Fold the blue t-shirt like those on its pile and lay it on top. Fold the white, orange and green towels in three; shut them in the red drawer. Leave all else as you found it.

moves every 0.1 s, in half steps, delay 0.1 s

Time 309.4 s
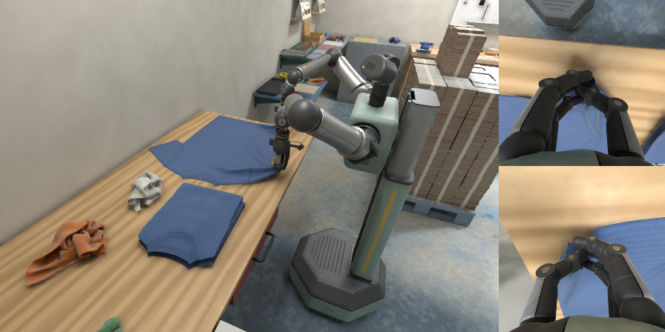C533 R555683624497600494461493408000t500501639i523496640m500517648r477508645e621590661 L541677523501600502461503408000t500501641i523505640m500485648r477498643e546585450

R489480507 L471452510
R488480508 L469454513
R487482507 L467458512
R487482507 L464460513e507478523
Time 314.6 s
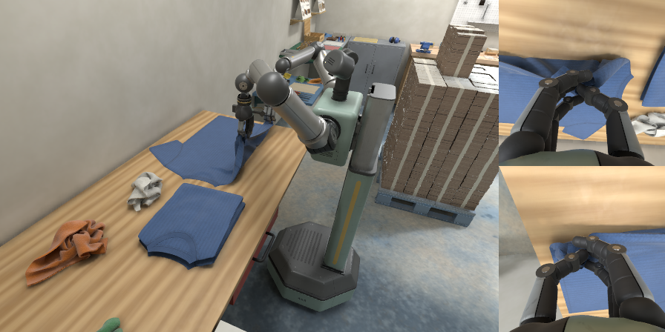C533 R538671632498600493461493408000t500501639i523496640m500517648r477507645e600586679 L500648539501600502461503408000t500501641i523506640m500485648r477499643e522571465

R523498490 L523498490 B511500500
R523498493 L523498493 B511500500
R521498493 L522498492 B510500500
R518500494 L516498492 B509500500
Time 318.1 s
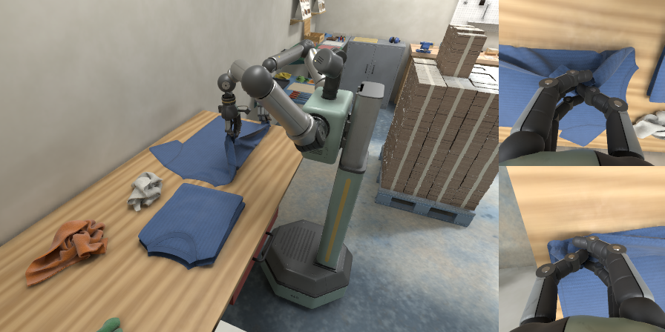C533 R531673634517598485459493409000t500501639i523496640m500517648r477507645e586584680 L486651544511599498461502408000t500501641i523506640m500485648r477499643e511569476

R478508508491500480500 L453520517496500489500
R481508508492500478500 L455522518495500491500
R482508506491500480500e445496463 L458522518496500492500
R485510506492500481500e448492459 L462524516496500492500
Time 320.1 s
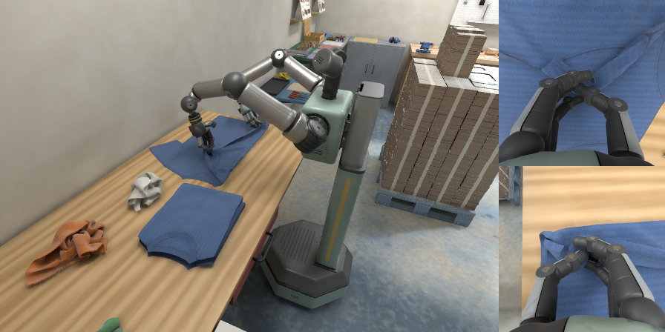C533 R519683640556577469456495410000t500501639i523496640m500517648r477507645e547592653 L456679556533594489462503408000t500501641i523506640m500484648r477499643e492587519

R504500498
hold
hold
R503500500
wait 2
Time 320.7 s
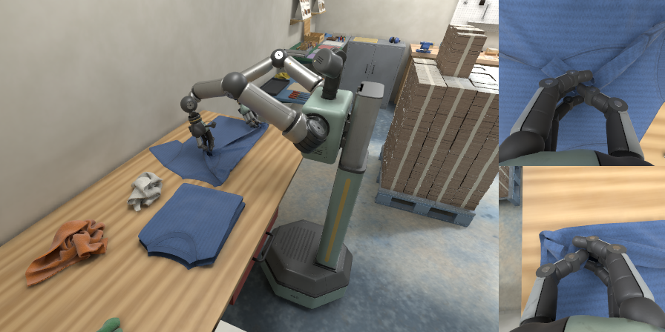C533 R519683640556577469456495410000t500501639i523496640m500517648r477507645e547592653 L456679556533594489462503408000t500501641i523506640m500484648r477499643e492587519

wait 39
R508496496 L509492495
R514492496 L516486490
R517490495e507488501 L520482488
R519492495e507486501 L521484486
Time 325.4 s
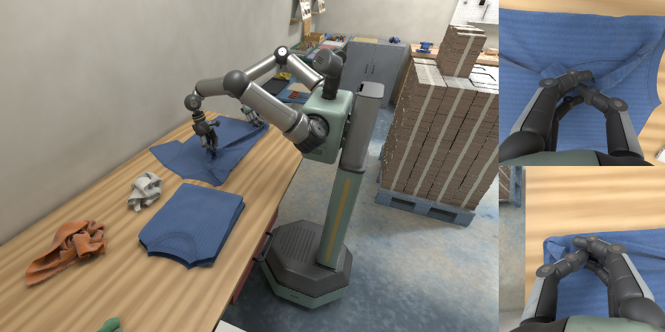C533 R523681639556577469456495410000t500501639i523496640m500517648r477507645e552588657 L461676553533594489462503408000t500501641i523506640m500484648r477499643e493583511

R515504494e505502509 L520508488
R514508496 L518514487
R514510496 L517516488
R512510494 L515516491
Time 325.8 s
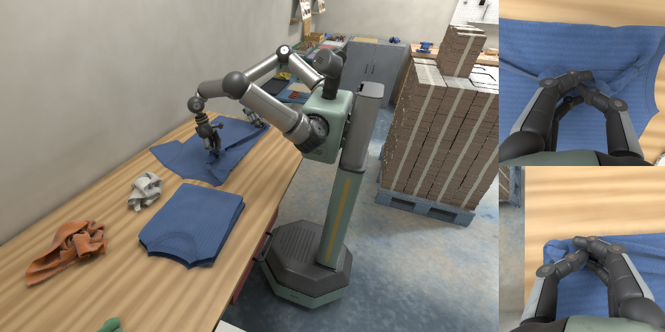C533 R526682638556577469456495410000t500501639i523496640m500517648r477507645e554588660 L465677550533594489462502408000t500501641i523506640m500484648r477499643e493583506

R508506496 L509510495
hold
hold
hold
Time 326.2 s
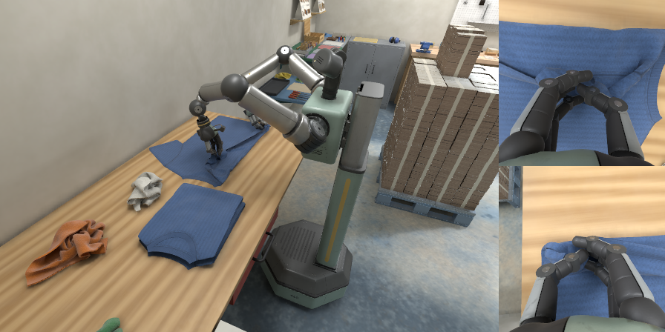C533 R527684637556577468456495410000t500501639i523496640m500517648r477507645e555589662 L467680549533594489462502408000t500501641i523506640m500484648r477499643e492584504

hold
R504498501 L504498498
hold
L502498497
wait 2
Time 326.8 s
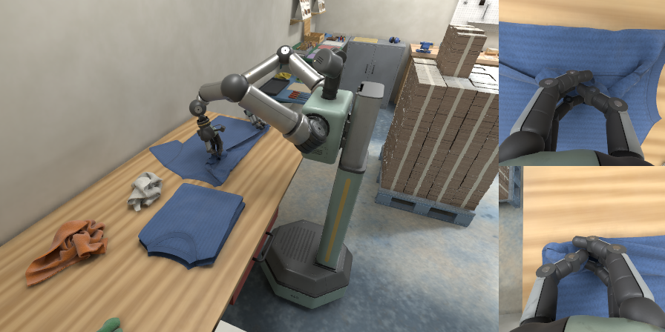C533 R527684637556577468456495410000t500501639i523496640m500517648r477507645e556589662 L467680548533594489462502408000t500501641i523506640m500485648r477499643e492584503

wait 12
R508488496506498512500 L511472499502500507500
R513478493511498524500 L519446495506500512500
R517472491512498530500 L529436492507500513500
R516474490513498531500 L532442492507500513500e529468454
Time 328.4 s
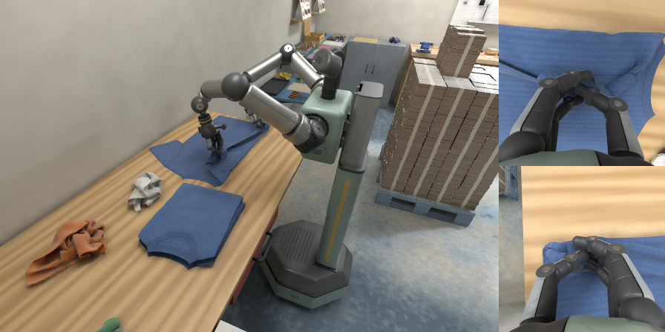C533 R528682637549582472457495410000t500501639i523496640m500517648r477507645e562587667 L468674548529595491462503408000t500501641i523506640m500485648r477499643e495581498

R512478492515500530500 L529450492507500513500
R512482492512500530500 L532454492507500513500
R515482491512500527500 L540454488506500512500t500480487
R517484491510500523500m500476490 L545456485504500514500
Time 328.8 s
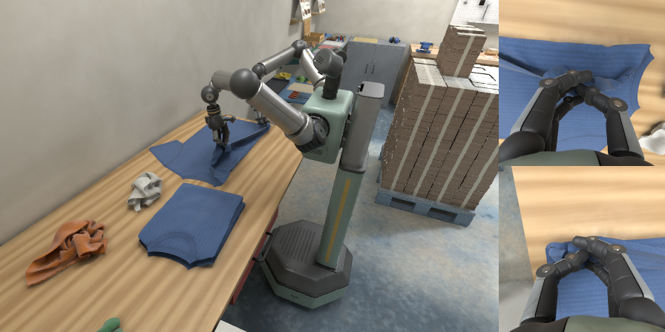C533 R531677635529594481459494409000t500501639i523496640m500517648r477507645e577584676 L475663546518598496461504408000t500501640i523506640m500484648r477499643e501575486

R517486491508500522500 L551460484504500511500
R517488491508498522500 L552466483504500511500
R518490494508498519500 L553470481504500511500r500509496e532492454
R518490494508500516500 L556474481504500508500m500525490e533494455
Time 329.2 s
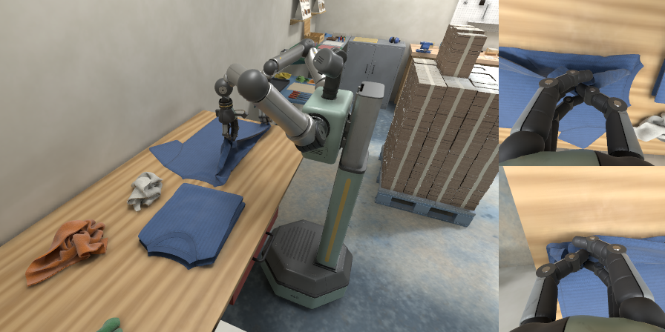C533 R534674633512599488460494408000t500501639i523496640m500517648r477507645e588583680 L485654543509600500461503408000t500501641i523506640m500484648r477499643e508572474

R519492492509500517500 L560478479504500508500i500501499
R516496492508500516500e527494504 L555482480504500508500
R509496495503500510500 L533488488t500480486
R504498498 L511496496i500501500
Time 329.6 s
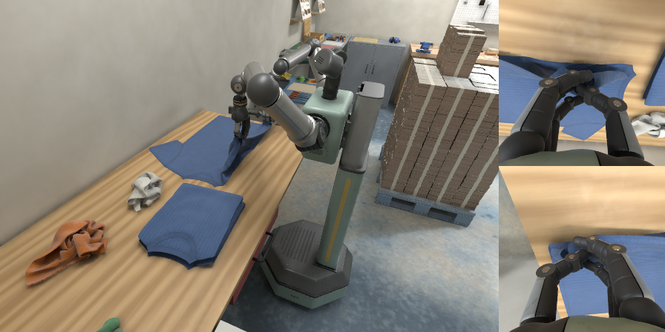C533 R537673632499600494461494408000t500501639i523496640m500517648r477507645e595582681 L498650539501600503461504408000t500501641i523506639m500484648r477501643e515572464

R500500503500500500500
Li500501500m500526489
Lt500485490i500501500m500527489
Li500501500
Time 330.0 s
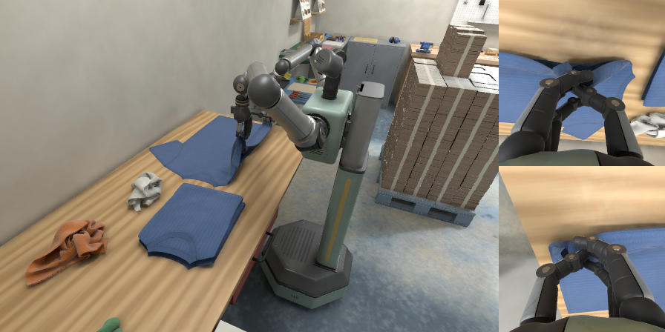C533 R537673632498600494461494408000t500501639i523496640m500517648r477507645e596582682 L498649539502600503461504408000t500495638i523507639m500483649r477507640e516572463

R502498497 L504498498i500501500m500528488
R502498497 L506498499t500486490i500501500r500501500
L503498500i500501500m500529488
hold
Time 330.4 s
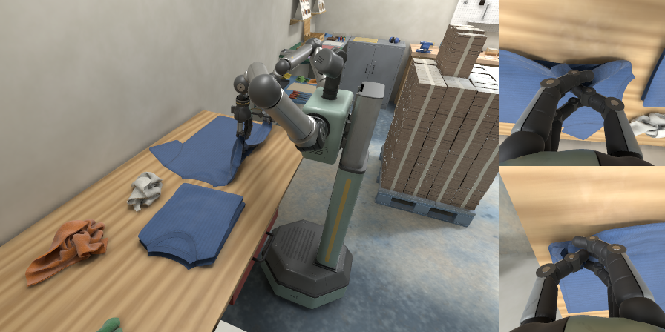C533 R537673631498600494461494408000t500501639i523496640m500517648r477507645e596582681 L499649538502600503461504408000t500494638i523508640m500482650r477508639e516572463

hold
L503498500i500501500
hold
R500498500 L500498500t500485490 B499500500
R497498500 L497498500r500501500 B498500500
R496498502 L496498502 B496500500
R495498503 L495498503m500530488 B495500500
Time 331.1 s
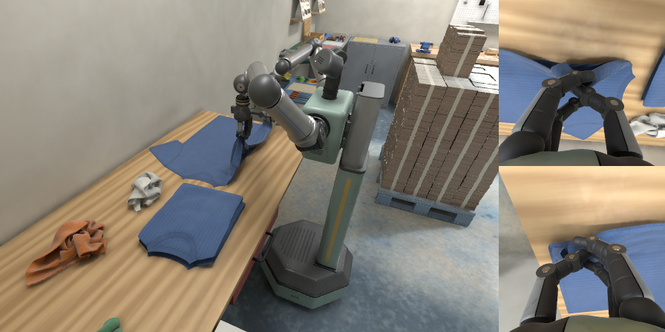C533 R537673631498600494461494408000t500501639i523496640m500517648r477507645e596581681 L499649539502600503461504408000t500494638i523509640m500482650r477509639e516572463

R492500504 L491500505t500485489i500501499m500531487 B494500500
R488500506 L488500506r500501500 B493500500
R485498506 L487498507 B491500500
R485498506 L487498507i500501500 B490500501
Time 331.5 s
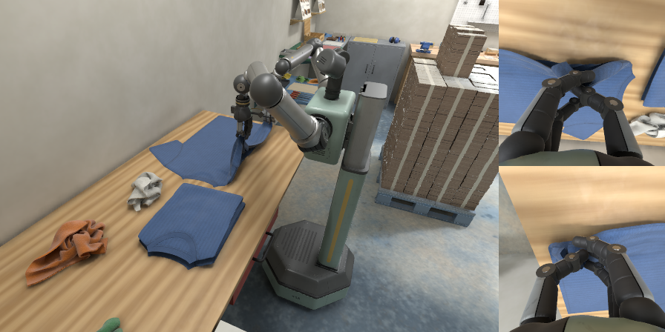C533 R537673632498600494461494408000t500501639i523496640m500517648r477507645e597582680 L499649539502600503461504408000t500494638i523509639m500482650r477509639e518572464

R485498509 L484498508 B489500501
R481498511 L480498509t500484489 B488500500
R480500509 L480500509m500532487r500501500 B487500500
R478498508 L478500511i500501500 B487500500
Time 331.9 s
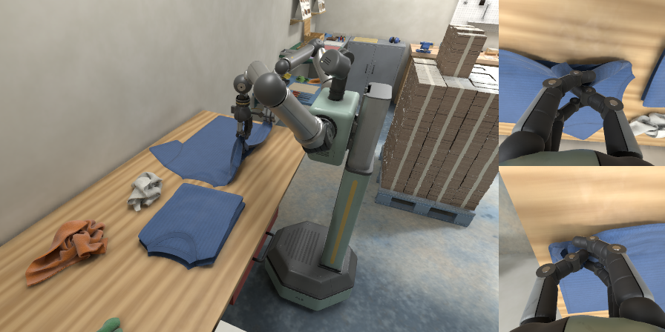C533 R537673631498600494461494408000t500501639i523496640m500517648r477507645e599582677 L499649539502600503461504408000t500494639i523510639m500482650r477510639e521571465

R477498510 L476498511t500484488e495492519 B486500500
R476498511 L476498511t500483487i500502499m500533486r500502499 B485500500
R476498511 L476498511500500503500m500534486 B485500501
R476498511e483494489 L474498513 B485500501
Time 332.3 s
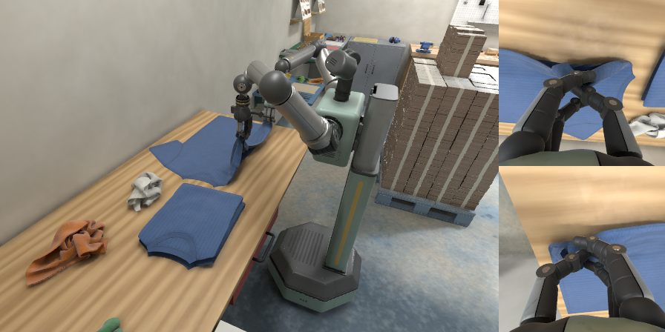C533 R537673631498600494461494408000t500501639i523496640m500517648r477507645e601582674 L499649539502600503461504408000t500494639i523511639m500481651r477511639e525570466

R473500512 L473498512i500501500r500501500 B484500500
R473498512 L473500512t500483488i500501500m500535485r500501500 B483500500
R473498514500502500500 L472498513m500536485 B483500500
R474498513 L474498513i500501500r500501500 B484500501
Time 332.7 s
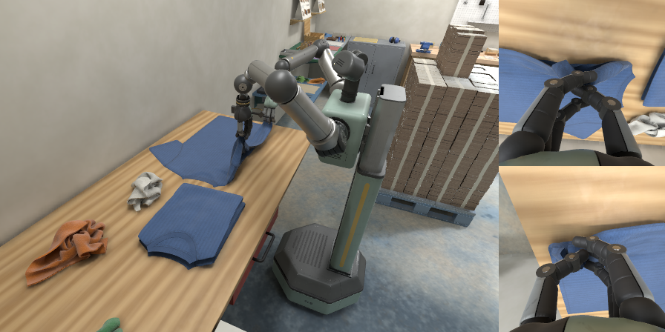C533 R537673631498600494461494408000t500501639i523496640m500517648r477507645e604581669 L499649539501600503461503408000t500493639i523512639m500480651r477512639e530570468

R472500513 L472500513i500501500 B483500501
R473500512 L472500513 B483500500
R476498511 L476498511i500501500r500501500 B484500500
R476498511 L476496511m500537484e496496527 B485500500
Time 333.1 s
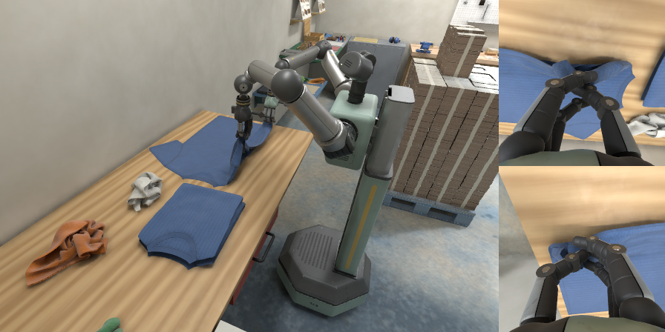C533 R538673631498600494461494408000t500501639i523496640m500517648r477507645e607582665 L499649539501600503461503408000t500493640i523513639m500480652r477513639e534570470

R474498513 L474498513t500482487e496496527 B485500500
R476498511 L476498511500502500500 B485500500
R477498510 L477498510 B486500501
R481498508 L480500509m500538484 B487499501
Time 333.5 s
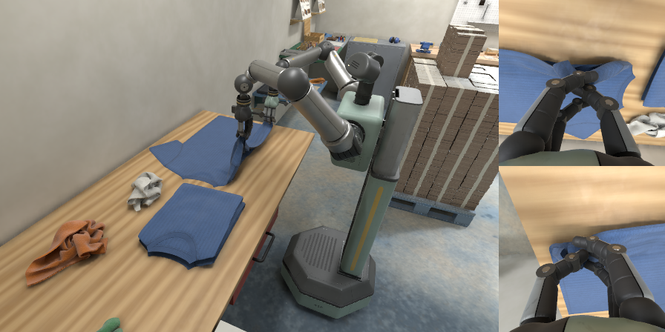C533 R538673631498600494461494408000t500501639i523496640m500517648r477507645e609582660 L499649539501600503461503408000t500492640i523514639m500479652r477514639e539569472

R481498508 L480500509 B488500500
R483500509e484498488 L481498511 B489500500
R484498508e486496489 L485498509 B490500500
R485498506 L486500504 B491500500
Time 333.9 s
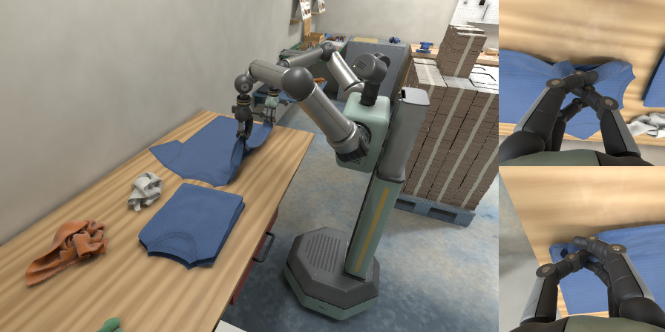C533 R538673631498600494461494408000t500501639i523496640m500517648r477507645e611582656 L500649539501600503461503408000t500491640i523514639m500479652r477514639e543569475

R488500506 L488498506 B492500500
R489498504 L489498504 B493500500
R492498504 L492498504 B494500500
R496498502 L495498503 B495500500
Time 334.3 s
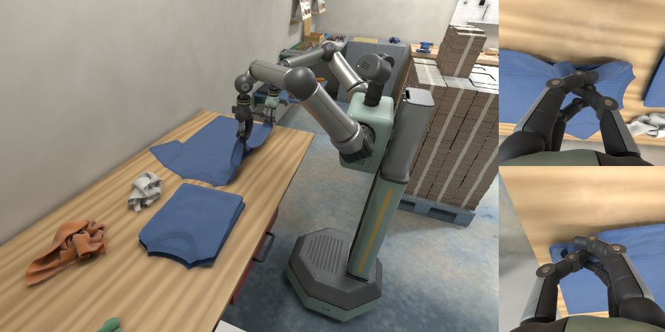C533 R538673631498600495461494408000t500501639i523496640m500517648r477507645e612582653 L500649539501600503461503408000t500492640i523514639m500479652r477514639e545570476

R496498502
L500500500 B498500501
Lt500483486
hold
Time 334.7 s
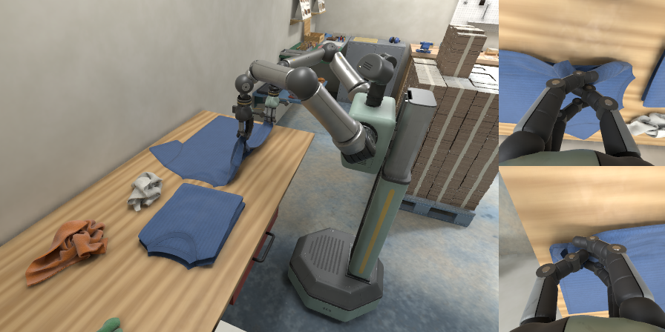C533 R538673631498600495461494408000t500501639i523496640m500517648r477507645e612582652 L500649538501600503461503408000t500491640i523514639m500479652r477514639e547570477

L503496500
hold
hold
hold
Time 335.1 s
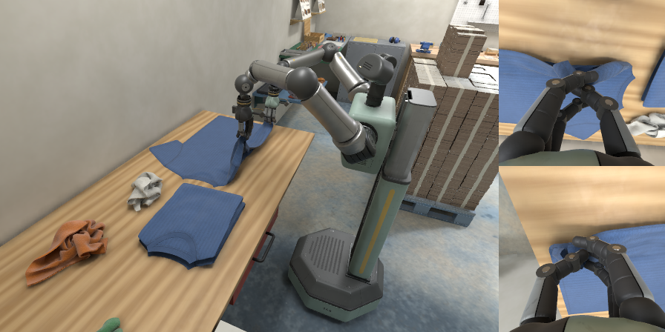C533 R538673631498600495461494408000t500501639i523496640m500517648r477507645e612582652 L500649538501600503461503408000t500491640i523514639m500479652r477514639e547570477

R511500496 L523504490
R520502491 L543512481
R523500487 L550514476
R523502487 L549516477
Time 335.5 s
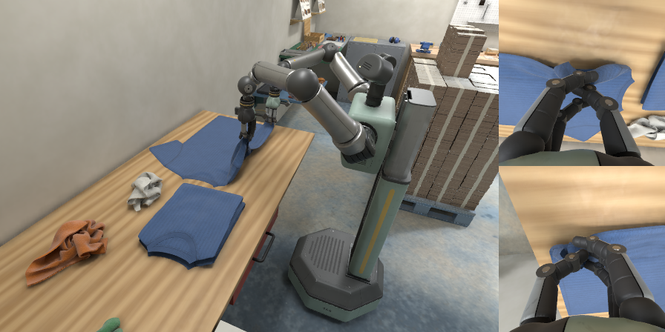C533 R540673630498600495461494408000t500501639i523496640m500517648r477507645e614582653 L504651537501600503461503408000t500492640i523514639m500479652r477514639e547570472

R520506491 L547520479
R519506492 L546520481
R520506491 L546522481e504508470
R520506491 L546524481e504508473
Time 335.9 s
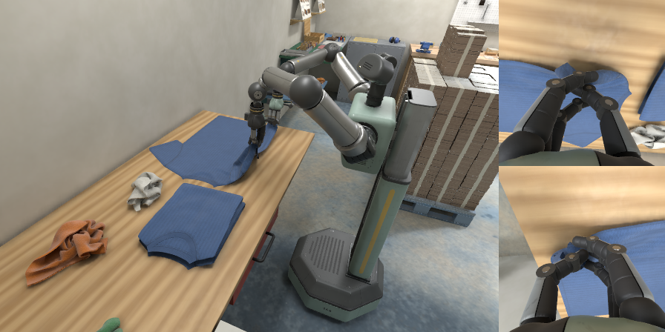C533 R544675628498600495461494408000t500501639i523496640m500517648r477507645e616583655 L514655532501600503461503408000t500491640i523514639m500479652r477514639e548573463

R517506491 L545524482
R517508491 L544526484
R516510492 L542530482
R516510492 L542532482
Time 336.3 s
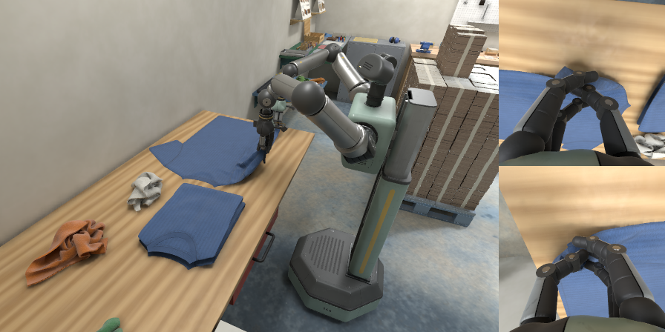C533 R548676626497600495461494408000t500501639i523496640m500517648r477507645e618583657 L524661528501600503461503408000t500492640i523514639m500479652r477514639e548575456

R515510494 L541530484
R515512494 L541532484
R515512494 L540534486e496512486
R515514494 L537538486e496512489
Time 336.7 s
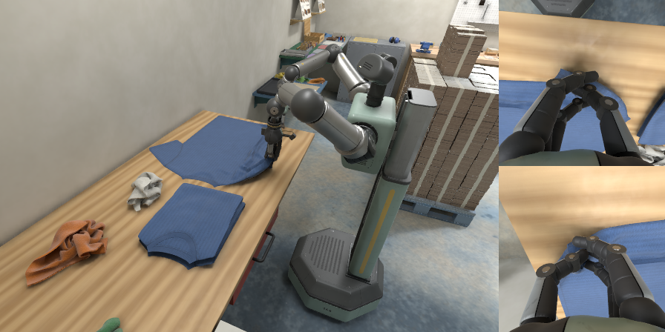C533 R551679625498600495461494408000t500501639i523496640m500517648r477507645e619585658 L532667525501600503461503408000t500492640i523514639m500479652r477514639e547579451

R514516496 L534540486e492516491
R512516494 L533540488e488518493
R512518494 L529542490
R512522494 L525546492501500498500e477530500
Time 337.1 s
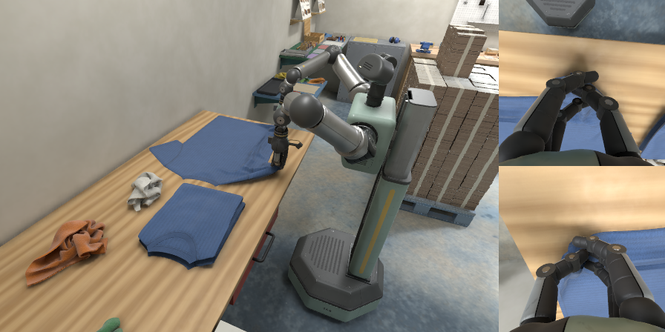C533 R554683624498600495461494408000t500501639i523496640m500517648r477507645e619586660 L540677522501600503461503408000t500491640i523514639m500479652r477514639e546582449

R511526496 L519548492e472542500
R510528497e492530514 L513546493e473538504
R506516499e493528512 L508528496
R503504500
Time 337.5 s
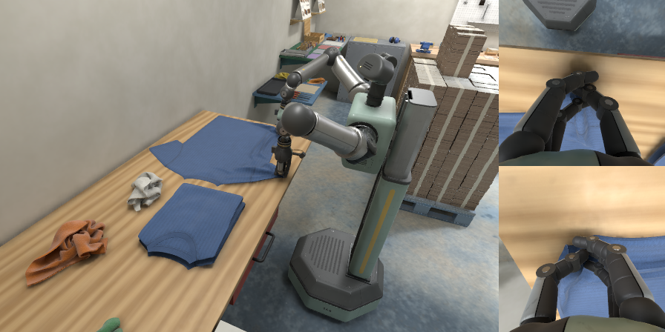C533 R556688623498600495461494408000t500501639i523496640m500517648r477507645e619590662 L544688520502600504461504408000t500492640i523514639m500479652r477514639e541589449

hold
R503504500
L504510498497500500500
hold
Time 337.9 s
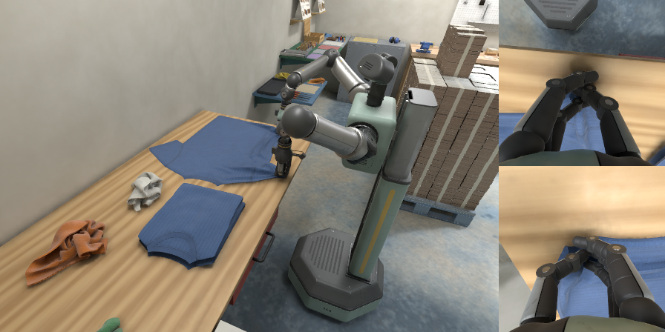C533 R556689623497600494461494408000t500501639i523496640m500517648r477507645e619591663 L544688520501600505461505408000t500492640i523514639m500479652r477514639e541590448

hold
Rt500514491i500501500m500478491r500489495 Lt500485489i500498501m500533487r500498501
Rt500503498i500507503m500484494r500495498 Lt500495496i500493504m500529489r500493504
R503504502t500489505i500514506m500493498r500503501 L502508497t500508502i500484507m500518493r500483507
R505504504t500486506i500514506m500495498r500504501 L502508494t500511504i500486507m500518494r500485507
R505502507t500481507i500514504m500499499r500509502 L499508492t500515505i500486505m500517494r500486505
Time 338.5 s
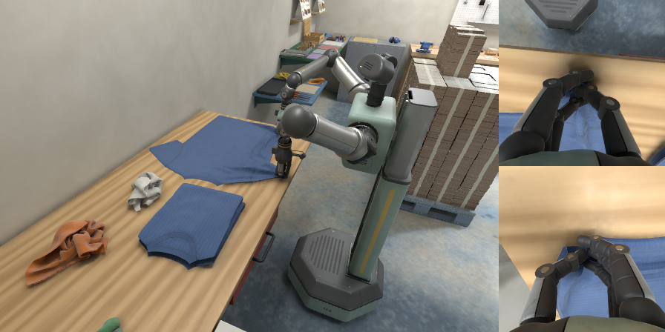C533 R556689623497600494461493408000t500497640i523504644m500515648r477508645e619592663 L544688520501600505461505408000t500495640i523505643m500481651r477505643e541590448

R505502507i500506502m500498499r500504502 L499508492t500529508i500497501m500517493r500498501
R505502504t500484503i500506501m500502499r500505501 L499506492t500546506i500508497m500524492r500509497
R506502505503500500500i500502500m500500499r500502500 L499504492t500524501i500513495m500521492r500512495
R505502507t500486502i500505500m500504500r500505500 L499506492t500515500i500504498m500508497r500503498
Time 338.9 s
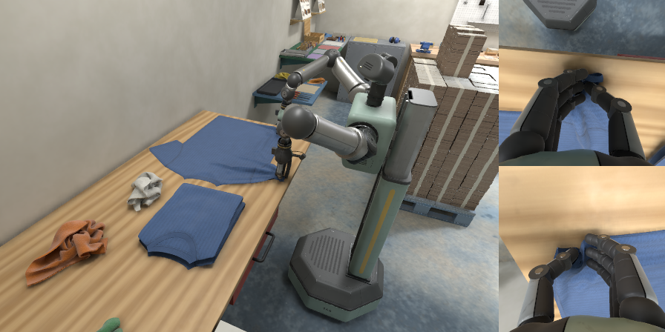C533 R557689624497600495461494408013t500484645i523514647m500514646r477514647e620592663 L544688519501600504461504408000t500518647i523502645m500500645r477503644e541590447

R503504505i500502500m500502501r500502500 L497510490t500494499i500494502m500495502r500493502
R503504505t500488501i500505500m500505500r500505500 L497506490t500491499i500482504m500486504r500482504
R505504507i500503500r500503500 L499504492t500492500i500483504m500483504r500483504
R505504507t500488501i500506500m500506500r500506500 L499504494t500498500i500485502m500484502r500482502
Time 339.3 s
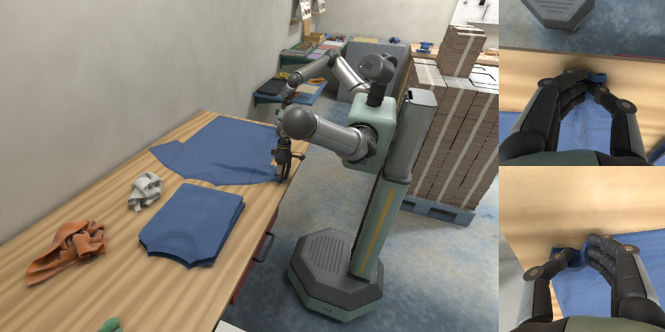C533 R557689625497600496461495408024t500476645i523518647m500517646r477518647e620592663 L543688518501600503461503408001t500517645i523496646m500498645r477497645e542590447

R505504507t500491501i500503500m500504500r500503500 L501504496t500497500i500495501m500493501r500493501
R505504507t500489501i500506500m500506501r500506500 L500502497t500502500i500495500m500494500r500495500
R505504507i500504500r500504500 L500502497t500502500i500498499m500497500r500499500
R507504508t500489500i500506500m500507500r500507500 L499502494t500507501i500495500m500494500r500496500
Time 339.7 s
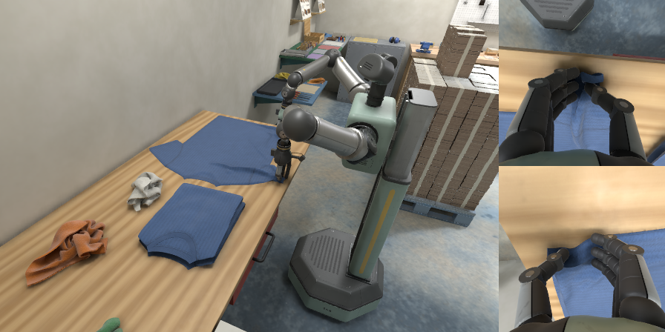C533 R557688626497600496461495408036t500470645i523523647m500523647r477523647e621592664 L543688517501600503461503408008t500513644i523487647m500487646r477486646e542591445

R507504508t500491500m500504500r500504500 L499502494t500505501i500499500m500498500r500499500
R505504507t500489500i500506500m500506500r500506500 L499502494t500510502i500496500m500495500r500496500
R505504507t500492500m500504500 L499502494i500498500
R505504507501500498500t500490500i500506500m500507500r500507500 L499500494t500514502i500495500m500493500r500493500
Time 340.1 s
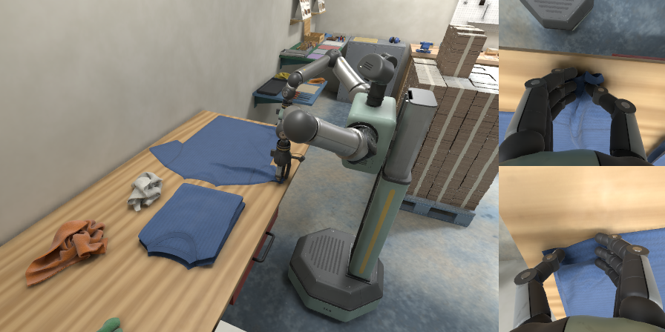C533 R558689628497600496461495408048t500463644i523529647m500529647r477529647e622592664 L542689516501600503461504408014t500515643i523483647m500483646r477484646e542592444

R505502507t500492500m500505500r500504500 L499502494t500511503i500498500m500495501r500496501
R503502505t500490500i500507500m500507500r500507500 L498502493t500514502i500496500m500495501r500495501
R503502505t500493501i500504500r500505500 L499502492t500513502m500498500r500498500
R505502507t500491500i500506500m500509500r500508500 L499502492t500516501i500494500m500496500r500496500
